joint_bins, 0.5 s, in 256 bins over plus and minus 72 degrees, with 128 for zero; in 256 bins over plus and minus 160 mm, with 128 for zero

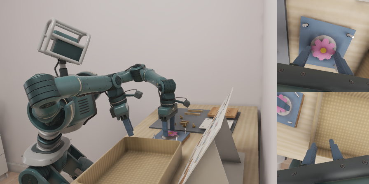R joints 139 56 -121 133 -77 74 61, 363 -199 117, 25 4 -97, 17 -98 0, 36. L joints 102 2 -103 67 -73 84 40, 507 -32 45, -2 0 -100, -37 -93 1, 66. Torso joints 246. Base. Camera 563 -1142 493, -16 96 -22, 99 14 -9

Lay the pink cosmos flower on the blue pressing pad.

128 128 128 128 128 128 128 83 126 128 127 129 127 126 128 152 128 128 128 128
